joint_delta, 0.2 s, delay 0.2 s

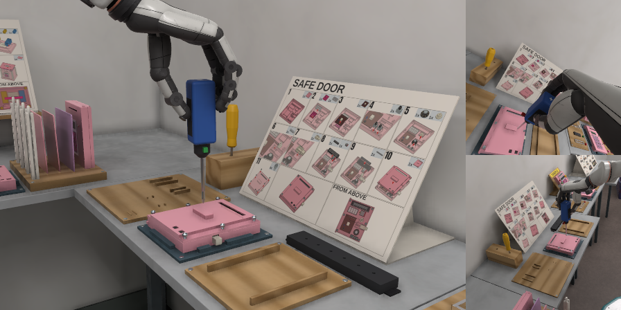R joints 78 -11 126 26 20 -41, 229 -516 239, 10 -21 -97, 37 -90 23, 37, tips 22 38 176, 29 96 178, 6 96 178, -18 91 173, -40 94 155. Torso joints 425. Base. Camera -609 -557 362, 97 -2 -25, -2 -100 1

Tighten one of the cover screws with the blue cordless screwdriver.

R595455557629543303485t502529491i499484496m500490496r500500500l500500500 B500500500
